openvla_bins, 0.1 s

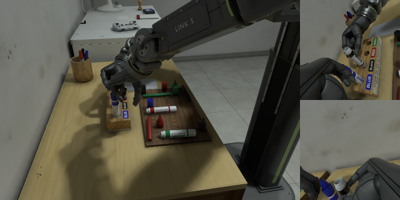R -113 -41 689, 25 77 -58, -97 16 -20, 8, tips 13 24 104, 13 53 106, 6 38 53, -8 36 48, -18 35 42. L -58 -1 611, 2 85 53, 81 30 -50, 31, tips 13 -18 104, 20 -61 106, 6 -61 105, -8 -34 56, -18 -32 50. Base. Camera 1195, -1 -84 -54

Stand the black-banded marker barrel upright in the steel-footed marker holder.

128 130 129 128 128 128 0 128 128 128 128 128 128 128 128 128 128 128 128 128 128 128 128 128 128 128 128 128 97 128 128 128 128 128 128 128 128 128 128 128 128 128 128 128 128 128 128
